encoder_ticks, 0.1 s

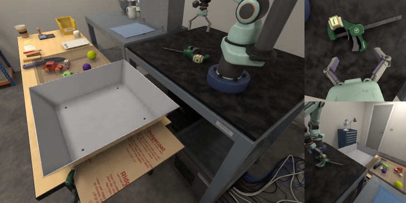R joints 38 47 -55 108 -59 39 -119, 138 -300 289, 8 23 -97, 95 -32 0, 92. Camera 214 648 581, 14 -73 -67, -98 -19 -1
2483,2578,1423,3276,1380,2495,698,92

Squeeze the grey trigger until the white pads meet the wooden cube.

done
